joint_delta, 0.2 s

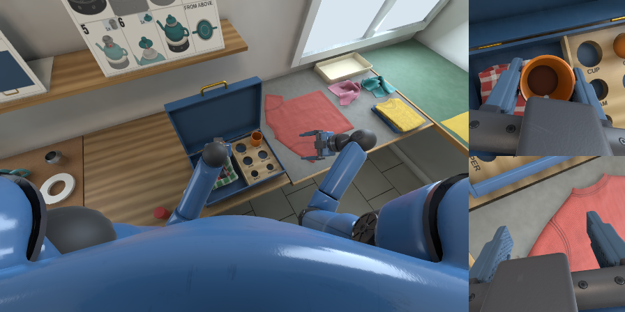R joints 34 8 110 43 -112 -117, 475 -311 128, 34 53 -78, 89 8 45, 93. L joints -33 -3 130 -19 -96 27, 456 62 152, 58 2 -82, 3 -100 0, 58. Torso joints 677. Base. Head 0 63. Camera 93 0 783, 45 0 -89, 0 -100 0

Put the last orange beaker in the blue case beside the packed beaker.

R500500499500500500500 L457558428465492568496 B500500500
